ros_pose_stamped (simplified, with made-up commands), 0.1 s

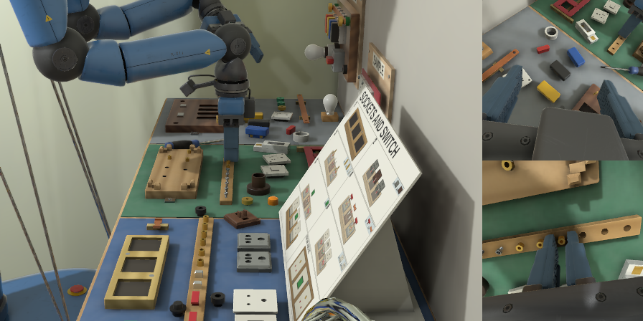R 469 -76 22, 0 0 -100, 1 100 0, 14. L 485 239 152, 44 -69 -57, -85 -53 0, 94. Base. Camera 483 -1483 510, 0 94 -34, 100 0 1
right_pose: {position: {x: 0.4690, y: -0.0755, z: 0.0220}, orientation: {x: -0.003, y: -1.000, z: 0.002, w: 0.001}}
right_gripper: {position: 0.0137}
left_pose: {position: {x: 0.4848, y: 0.2387, z: 0.1518}, orientation: {x: 0.777, y: -0.428, z: 0.404, w: 0.224}}
left_gripper: {position: 0.0940}
base: {forward: 0.0000, left: 0.0000, turn_left: 0.000}

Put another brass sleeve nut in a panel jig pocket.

right_pose: {position: {x: 0.4684, y: -0.0756, z: 0.0218}, orientation: {x: -0.003, y: -1.000, z: 0.002, w: 0.001}}
right_gripper: {position: 0.0000}
left_pose: {position: {x: 0.4846, y: 0.2387, z: 0.1518}, orientation: {x: 0.776, y: -0.428, z: 0.405, w: 0.224}}
